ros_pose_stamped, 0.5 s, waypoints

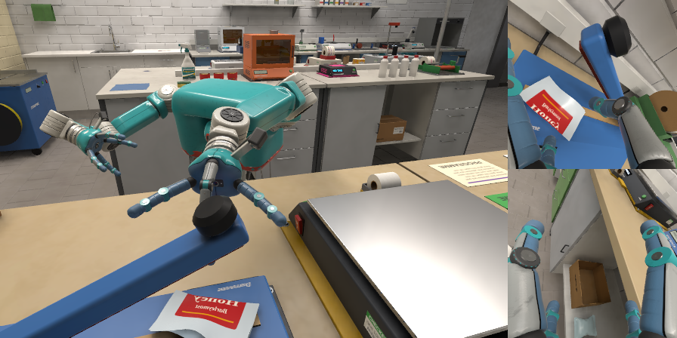R 520 -53 932, -27 88 -39, 96 24 -12, 126, tips 0 -73 123, 72 0 123, 0 72 123, -72 0 123. L 798 508 1067, 87 42 -24, 22 12 97, 69, tips 0 4 121, 96 0 108, 0 -79 120, -96 0 108. Camera 1039 723 1297, -78 -46 -44, -51 86 0
right_pose: {position: {x: 0.5195, y: -0.0529, z: 0.9322}, orientation: {x: -0.539, y: -0.638, z: -0.297, w: 0.463}}
right_gripper: {position: 0.1261}
right_thumb: {thumb_x: 0.0000, thumb_y: -0.0726, thumb_z: 0.1232}
right_index: {index_x: 0.0724, index_y: 0.0000, index_z: 0.1233}
right_middle: {middle_x: 0.0000, middle_y: 0.0724, middle_z: 0.1233}
right_ring: {ring_x: -0.0724, ring_y: 0.0000, ring_z: 0.1233}
left_pose: {position: {x: 0.7977, y: 0.5082, z: 1.0669}, orientation: {x: 0.416, y: 0.670, z: 0.519, w: 0.330}}
left_gripper: {position: 0.0695}
left_thumb: {thumb_x: 0.0000, thumb_y: 0.0041, thumb_z: 0.1215}
left_index: {index_x: 0.0960, index_y: 0.0000, index_z: 0.1084}
left_middle: {middle_x: 0.0000, middle_y: -0.0788, middle_z: 0.1205}
left_ring: {ring_x: -0.0960, ring_y: 0.0000, ring_z: 0.1084}

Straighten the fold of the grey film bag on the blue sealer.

right_pose: {position: {x: 0.5195, y: -0.0527, z: 0.9328}, orientation: {x: -0.539, y: -0.638, z: -0.297, w: 0.463}}
left_pose: {position: {x: 0.6988, y: 0.4496, z: 1.0969}, orientation: {x: 0.460, y: 0.744, z: 0.408, w: 0.261}}
left_gripper: {position: 0.0685}
left_thumb: {thumb_x: 0.0000, thumb_y: 0.0040, thumb_z: 0.1214}
left_index: {index_x: 0.0964, index_y: 0.0000, index_z: 0.1080}
left_middle: {middle_x: 0.0000, middle_y: -0.0786, middle_z: 0.1200}
left_ring: {ring_x: -0.0964, ring_y: 0.0000, ring_z: 0.1080}
